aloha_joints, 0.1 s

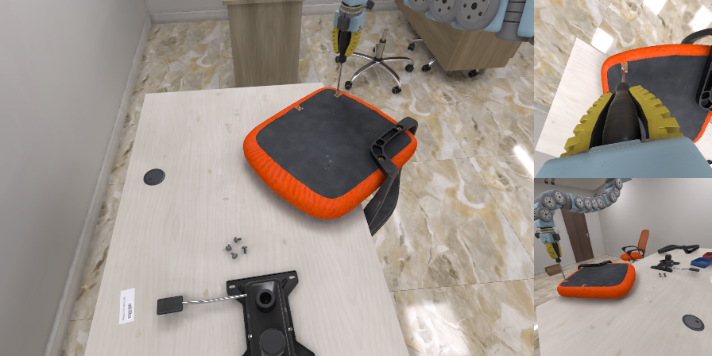R joints 16 23 -7 6 -5 -32 -120, 800 -65 250, 0 0 -100, -89 -46 0, 18. Torso joints 427. Base. Camera -20 592 854, 57 -25 -78, -43 -90 -2
[0.272, 0.405, -0.123, 0.108, -0.088, -0.552, -2.097, 0.20, 0.427, 0.000, 0.000, 0.000]

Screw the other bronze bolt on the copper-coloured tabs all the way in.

[0.275, 0.396, -0.126, 0.123, -0.095, -0.562, -2.100, 0.04, 0.427, 0.000, 0.000, 0.000]
